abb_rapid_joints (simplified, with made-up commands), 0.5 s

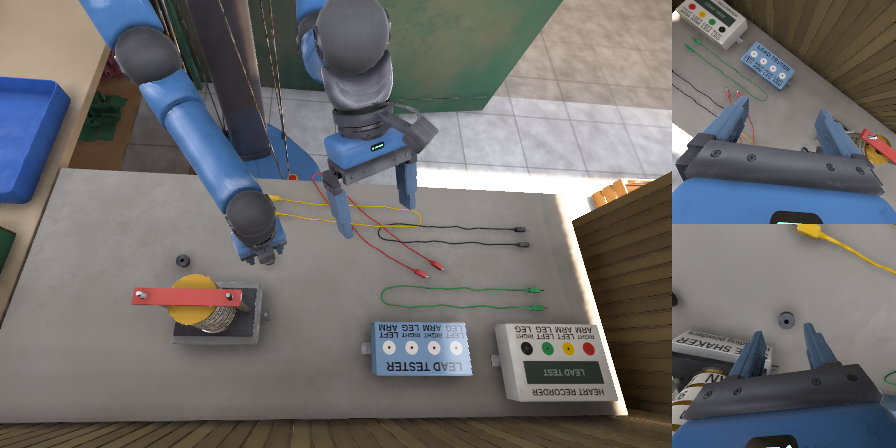R joints -19 36 51 0 -88 12, 604 -35 73, -2 -1 -100, -13 99 0, 54. L joints -12 35 101 -13 -102 -164, 685 140 369, 58 10 -81, 18 -98 1, 94. Torso joints 777. Camera 835 -9 780, -33 20 -92, 29 95 10
T_ROB_R: MoveAbsJ [-19.1,36.0,51.2,-0.1,-88.2,11.7], v10, fine, tool0;
T_ROB_R: g_MoveTo 54.2;
T_ROB_L: MoveAbsJ [-11.7,35.1,101.2,-12.8,-101.8,-164.2], v10, fine, tool0;
T_ROB_L: g_MoveTo 93.8;
Set_torso [777.0];

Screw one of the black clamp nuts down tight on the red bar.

T_ROB_R: MoveAbsJ [-19.4,35.4,50.5,0.0,-86.0,9.5], v30, fine, tool0;
